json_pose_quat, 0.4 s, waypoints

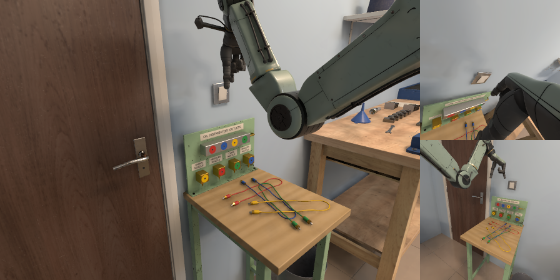R 596 400 462, 7 6 -100, 100 -2 7, 76, tips 20 -11 148, 20 115 151, 8 53 90, -13 48 80. Base. Camera -248 296 546, 92 20 -33, 20 -98 -4
{"arm": {"position": [0.596, 0.400, 0.462], "rotation": [0.002, 0.711, 0.701, 0.046], "gripper": 0.076, "thumb": [0.020, -0.011, 0.148], "index": [0.020, 0.115, 0.151], "middle": [0.008, 0.053, 0.090], "ring": [-0.013, 0.048, 0.080]}, "base": [0.000, 0.000, 0.000]}

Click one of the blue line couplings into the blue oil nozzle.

{"arm": {"position": [0.622, 0.370, 0.392], "rotation": [-0.029, 0.773, 0.628, 0.086], "gripper": 0.058, "thumb": [0.020, 0.005, 0.149], "index": [0.020, 0.109, 0.150], "middle": [0.008, 0.053, 0.089], "ring": [-0.014, 0.048, 0.080]}}
